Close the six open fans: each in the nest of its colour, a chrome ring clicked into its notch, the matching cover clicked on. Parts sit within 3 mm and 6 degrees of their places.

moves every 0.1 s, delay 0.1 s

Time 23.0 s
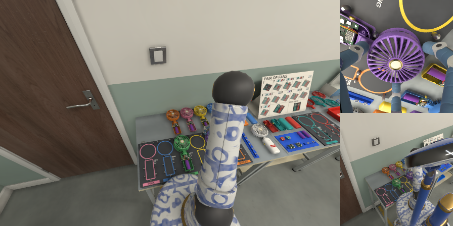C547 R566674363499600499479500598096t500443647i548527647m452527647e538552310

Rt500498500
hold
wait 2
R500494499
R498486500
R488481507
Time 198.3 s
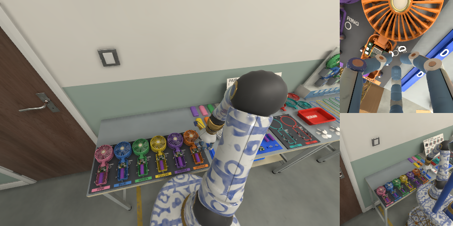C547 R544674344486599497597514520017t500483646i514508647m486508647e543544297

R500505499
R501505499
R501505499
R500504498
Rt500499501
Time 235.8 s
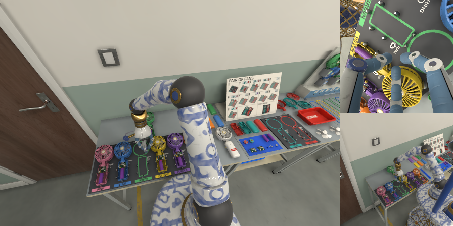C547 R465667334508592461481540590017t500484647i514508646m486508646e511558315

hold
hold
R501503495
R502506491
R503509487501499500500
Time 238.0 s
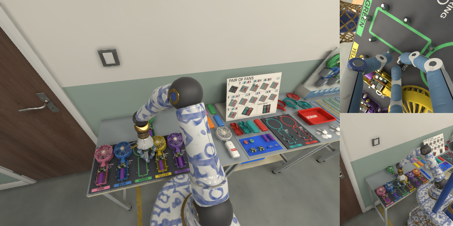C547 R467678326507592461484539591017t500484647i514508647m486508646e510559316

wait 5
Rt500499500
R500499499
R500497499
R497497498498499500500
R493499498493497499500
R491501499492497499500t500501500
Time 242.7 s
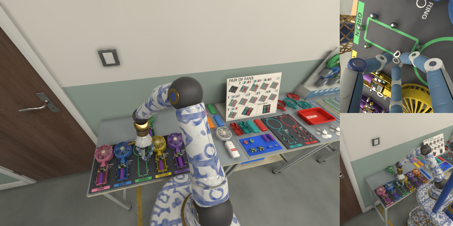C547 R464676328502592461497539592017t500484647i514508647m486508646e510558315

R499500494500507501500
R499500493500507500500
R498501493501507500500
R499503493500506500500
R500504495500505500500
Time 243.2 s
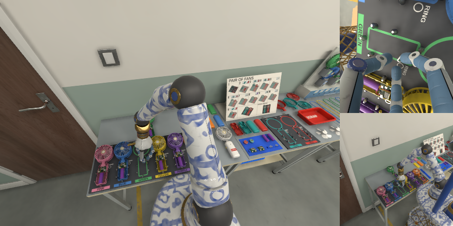C547 R463676325496592462509538592017t500484647i514508647m486508646e511557314

R500505497500503500500
R500504498
R500503499
hold
R500502499
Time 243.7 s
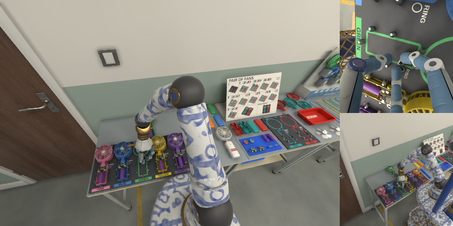C547 R462678324495592462513539591017t500484647i514508647m486508646e511557314

hold
hold
R501501498
R501502498
hold
hold
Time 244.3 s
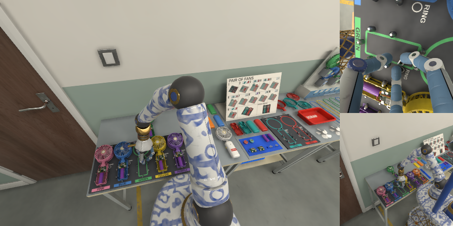C547 R462679324495592462513539591016t500484647i514508646m486508646e510557314

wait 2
Rm500500501
Ri500501501
hold
Rm499501501
R500501499i500502500
Rt500503500i497499500m503499500
Rt500505500i496498500m504498500
Rt500502499i498499499m503499499
Rt500502499i496498498m504498498
Rt500502499m504498498
hold
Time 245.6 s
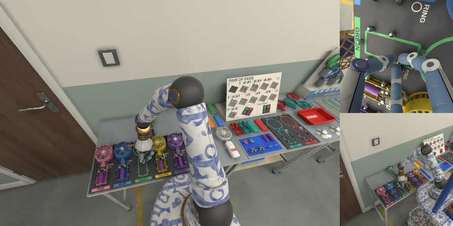C547 R462679324495592462513539591010t500487646i511506646m489506646e510557314

hold
hold
hold
R500495499i496499499
R500489499
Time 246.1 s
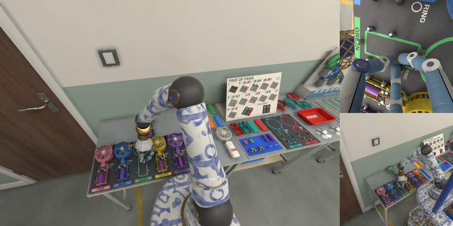C547 R462679324495592462513539591008t500489645i512506646m489505646e510557314

R499484498500505500500
R498482498500510501500
R496485497500514501500
R493488497500517500500
R491492497500518500500
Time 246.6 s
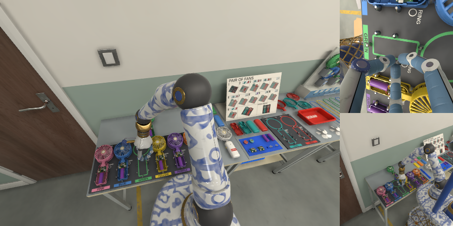C547 R461671324489592463524539589008t500489645i511506647m489505646e513552309

R490495496500518501500
R490496496500518501500
R491498496500518500500
R490499497500519500500
R490500496500518501500
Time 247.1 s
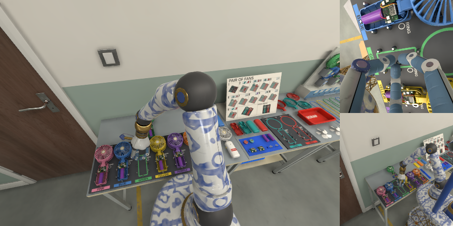C547 R456668323478592468553539575008t500489645i511506647m489505646e514549304

R490500496500518501500
R490500496500518501500
R489500496501518501500
R489500496501518500500
R489500496500518500500
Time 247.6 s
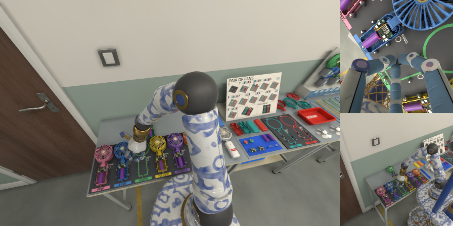C547 R450668322468592478575539553007t500489645i511506647m489505646e513546300

R489502495500519501500
R488503495500518501500
R487505495500517500500
R490509497501512500500
R495511498501506500500
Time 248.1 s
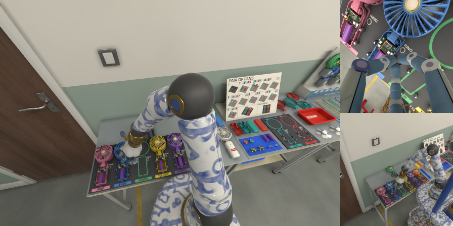C547 R443669320463592489589539524007t500489645i511506647m489505646e509545296

R499508498
R500503498
R500500498500500501500
hold
hold
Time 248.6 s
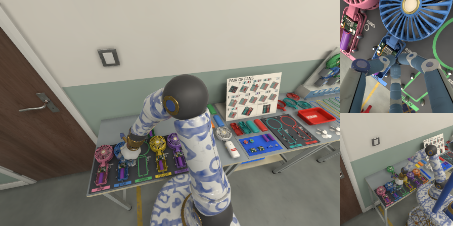C547 R441672320462592492590539520007t500489645i511506647m489505646e508547297

hold
R499505500500496500500
R497508502499492500500
R497508501499494500500
R498505499
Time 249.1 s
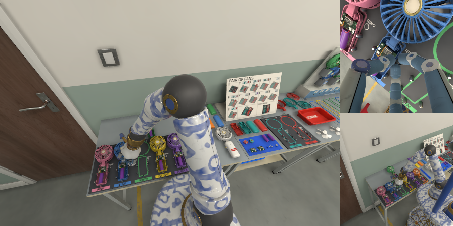C547 R441673321462592489589539524007t500489645i511506647m489505646e507548300

R498503497
R498503498
hold
R500501499
R500501499
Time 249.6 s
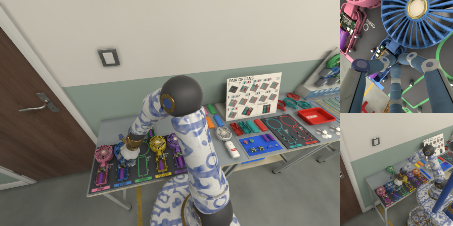C547 R440675320463592488588539526007t500489645i511506647m489505646e506550302

R500502499
hold
hold
hold
R500500498
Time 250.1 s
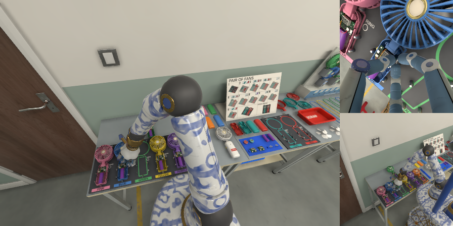C547 R440675321462592488588539526007t500489645i511505647m489505646e505550302

Rm503500499
Rt500498500i498500499m502501499
Rt500496501i501502500m499502500
Rt500495501i503503500m497503500
Rt500496501m496503500
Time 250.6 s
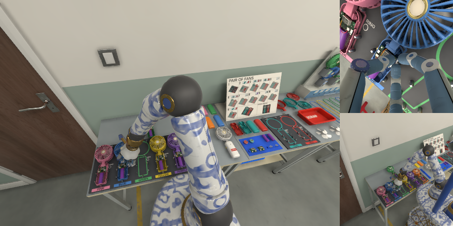C547 R440675320462592488588539526009t500488646i511506646m489505646e505550302

hold
Rm499501500
hold
R500500499
R500498499
R501496499
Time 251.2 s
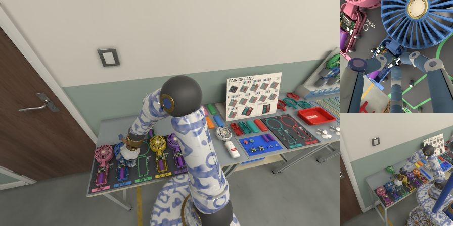C547 R440675320462592488588539526017t500484647i514508647m486508646e505550302

R504496501
R506496503
R504498502
hold
hold
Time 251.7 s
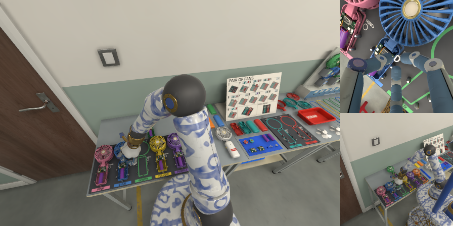C547 R441673322462592488588539526017t500484647i514508647m486508646e507549301

R502499498502502493500
R503498498504504487500
R501498497505505485500
R502501498504505486500
R502503499503503490500
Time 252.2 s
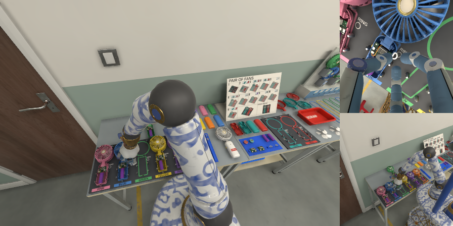C547 R443673322476597493594525523017t500484647i514508647m486508646e499547292

R501505499503502494500
R501506498
R500506498
R500505499
R500505499
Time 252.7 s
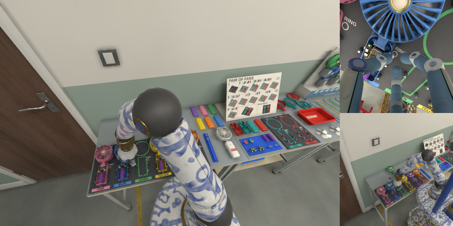C547 R443676322486599498597514520017t500484647i514508647m486508646e493548288

R501506498
R501506498
R500504498500500499500t500499500
hold
R501504499t500498501
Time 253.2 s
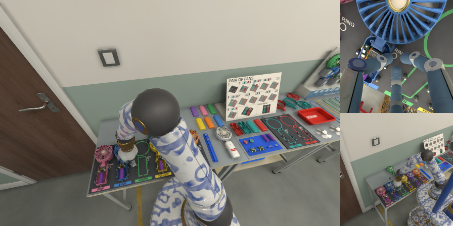C547 R443677322486599498597514520016t500485646i514508647m486508646e492549289

R501504499
R501503498
R501498498t500498502
R502493499t500497502
R502487499
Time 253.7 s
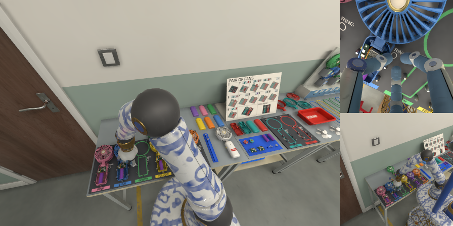C547 R444677322486599497597514520017t500483647i514508647m486508646e492549288

R502483501500499500500t500501500
R503481510500496500500t500501499
R504479521501492499500t500499499i502501500m497501500
R505486529501487499500t500493499i507504500m493504500
R506494532501483499500t500487500i512507500m488507501
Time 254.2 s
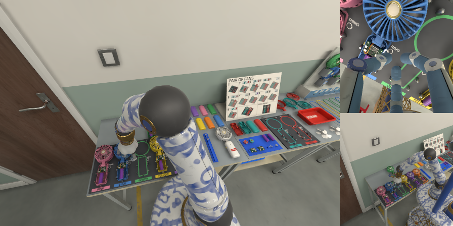C547 R445667327487599497595513526018t500483647i514508647m486508646e497546287

R506499533502482499500t500483500i515509500m485509501
R506500530502482499500t500482500i517510500m483510500
R506501528502482498500t500482500i517510500m483510500
R506501528502482498500t500482500i517510500m483510500
R505501526502483499500t500481500i517510500m483510500e500518529
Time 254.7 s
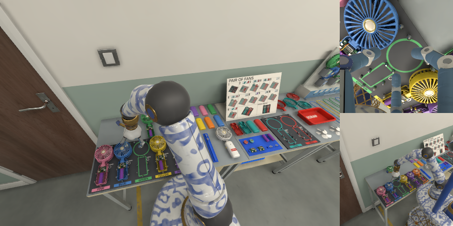C547 R448665344490599496582511557062t500460647i534520647m466519647e498550297

R505500526502482499500t500484500i515508500m485509500
R505500526502482499500
R505501525502482499500
R505501524502483499500
R505500524502482499500
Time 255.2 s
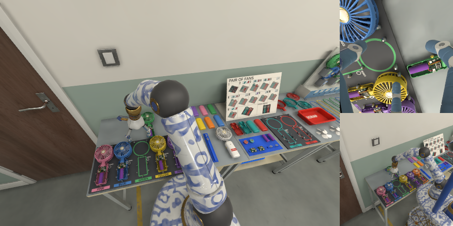C547 R450665359493600496558508581105t500439647i552530647m447531647e499555306

R505500524501482499500
R506501525501482499500
R505501525502483499500
R505500525502483499500
R505500526502482499500
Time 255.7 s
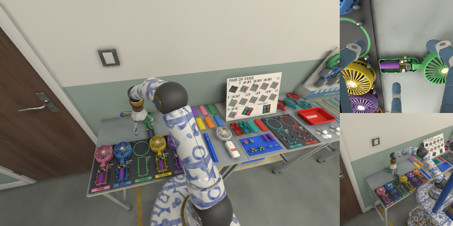C547 R453665374496600496528505596106t500439647i553530647m447531647e500562315

R506501527502482499500
R505501527502482499500
R506501528502482499500
R507502530502482499500
R506503529502483499500
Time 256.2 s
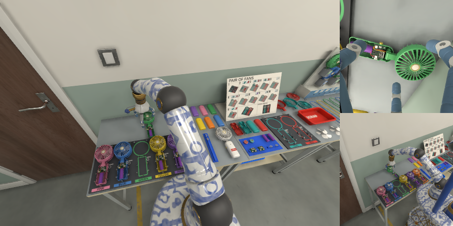C547 R455665390498600498494502600107t500439647i553530647m447531647e500572324

R505506521501487499500
R504508511501492499500
R503506503501496500500
R501502499
R501500497501500500500
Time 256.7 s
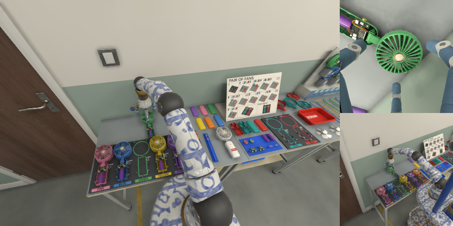C547 R457668401500600499473501596107t500439647i553530647m447531647e500582330

R501500497
R501501497
R500505499
R500509501
R500512501
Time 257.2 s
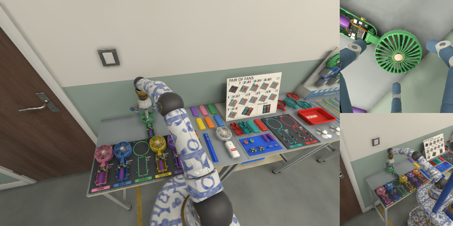C547 R457669401500600500473500596107t500439647i553530647m447531647e500583330

R501514500
R501513499
R501510498
R501506496
hold
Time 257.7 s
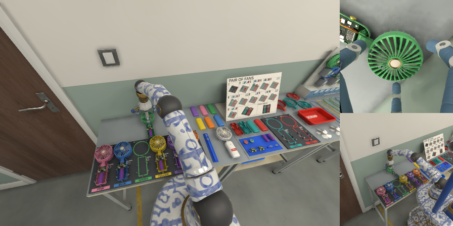C547 R457675403500600500473500596107t500439647i553530647m447531647e499588332

hold
Rt500504500i498499500m501499500
Rt500506500i496498500m503498500
hold
Ri496498500m504498500
Ri496498500m504498500
Ri496498500m504498500
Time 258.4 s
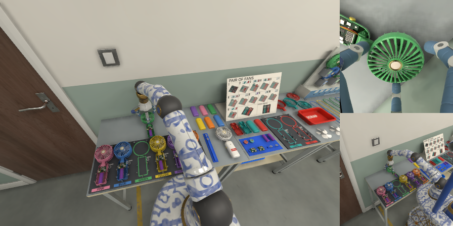C547 R457676402500600500473500596098t500444647i549528647m449529647e499587332

Rt500501500i496498500m504498500
Rt500502500i496498500m504498500
Rt500503500i499500500m499500500
Rt500505500i492496500m507496500
Rt500512499i484491498m516490498
Rt500517498i477486496m524486496
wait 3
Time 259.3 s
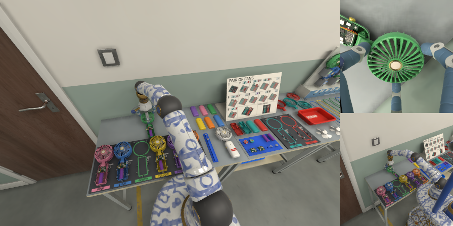C547 R457676402500600500473500596090t500446647i544525647m454527647e499587332

Ri478488496
hold
R502499498
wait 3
R501493496
R501484496
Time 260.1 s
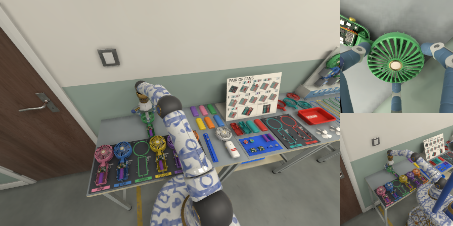C547 R457675403500600500473500596090t500446647i544525647m454527646e499588332

R501472493
R501464487
R500468472500501500500
R499478456500502500500
R498489447
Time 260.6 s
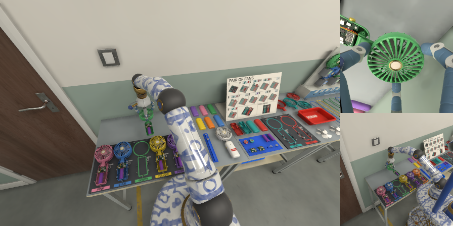C547 R457660394500600500474500597090t500446647i544525647m454527646e501576326

R498497445500502500500
R498500444
R498500443499502500500
R498500443
R498501444499502500500
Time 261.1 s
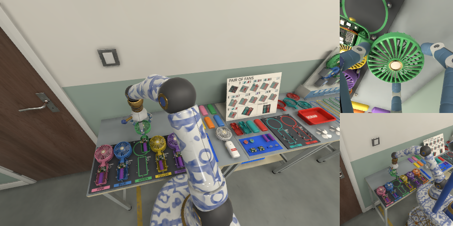C547 R456659365500600501477499597090t500446647i544525647m454527646e504555309

R498507448
R498513455499501500500
R499516473
R500515490
R500510498e496512518
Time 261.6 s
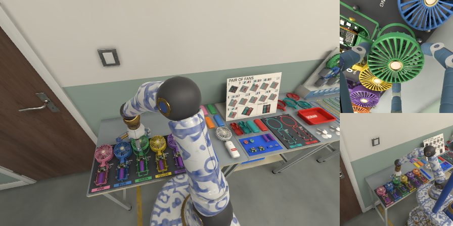C547 R455664344500600501479499598090t500446647i544525647m454527646e504548298

Re498509516
hold
hold
R500505499
R499510499
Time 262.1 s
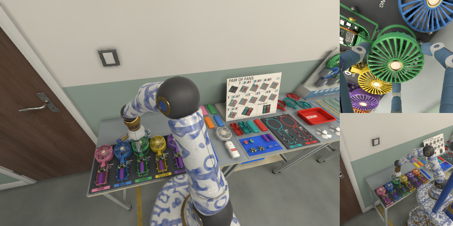C547 R455666344500600500479500598090t500446647i544525647m454527646e504549300

R499513499
R500514499
R501512498
R500509498t500512499i483491497m517489498
R500505498t500504500i494497500m506496500
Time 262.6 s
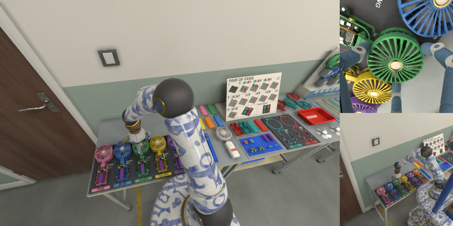C547 R455673344500600500479500598090t500446647i544525647m454527646e501552303

Rt500499500i501500500m499500500
Rt500499500i501501500m499501500
Rt500498500i502501500m499501500
Rt500498500i502501500m498501500
Rt500495500i506504500m495503500
hold
Rt500497500m498501500
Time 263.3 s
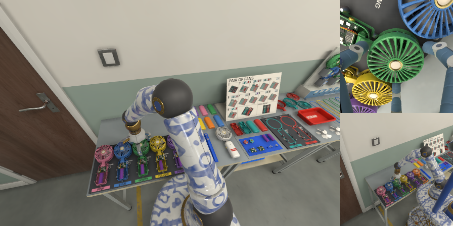C547 R454674344500600500479500598100t500441647i549528647m449529647e501552303

Ri502501500
hold
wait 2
R501494499
R503486499
R513479501
